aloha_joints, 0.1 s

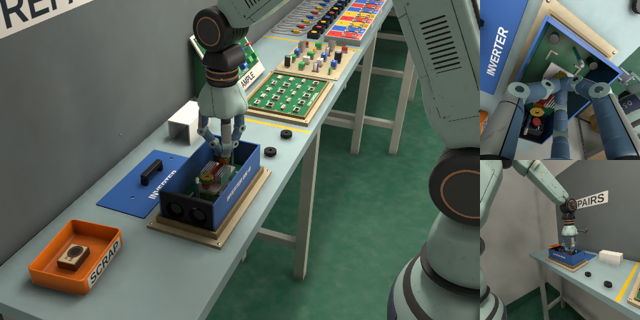R joints 10 9 111 3 49 166, 407 -69 84, 0 0 -100, -100 -5 0, 0, tips 0 -6 144, 6 3 144, -5 4 144. Torso joints 148. Base. Camera 48 700 613, 33 -77 -54, -92 -39 0
[0.169, 0.155, 1.932, 0.049, 0.860, 2.895, 0.00, 0.000, -0.006, 0.144, 0.006, 0.003, 0.144, -0.005, 0.004, 0.144, 0.148, 0.000, 0.000, 0.000]

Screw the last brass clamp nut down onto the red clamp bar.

[0.165, 0.170, 1.935, 0.039, 0.849, 2.940, 0.00, 0.000, -0.001, 0.142, -0.004, -0.002, 0.138, 0.004, -0.002, 0.138, 0.147, 0.000, 0.000, 0.000]
